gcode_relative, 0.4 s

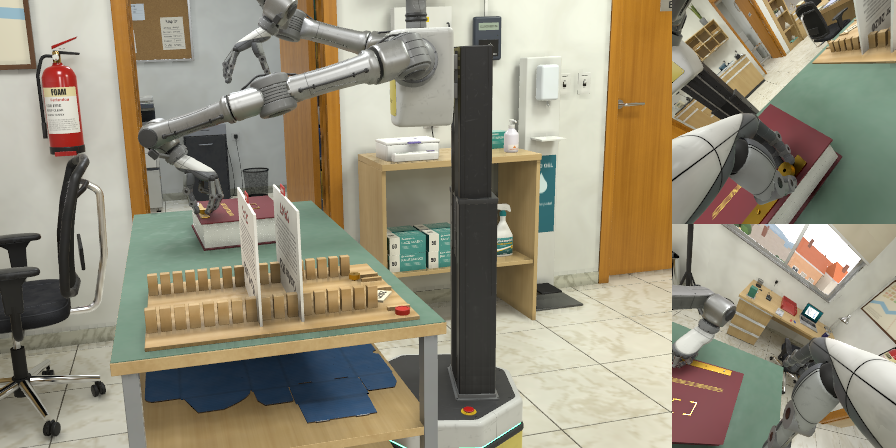R 557 76 1283, 0 0 -100, 100 0 0, 104, tips 9 -10 133, 25 112 135, 7 113 135, -11 113 131. L 660 344 947, 0 -1 -100, 100 2 0, 16, tips 16 -34 134, 26 -64 135, 7 -68 135, -11 -46 62. Base. Camera 213 2231 1333, 5 -97 -23, -100 -4 -3

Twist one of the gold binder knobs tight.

T2 G91 G1 X-0.1 Y0.5 Z0.3 A0.0 B0.1 C-47.0 S1.3
T2 M100 (thumb) 1.0 0.2 0.8
T2 M100 (ring) 0.0 -0.5 -0.9
M100 (base) 0.1 0.0 0.0
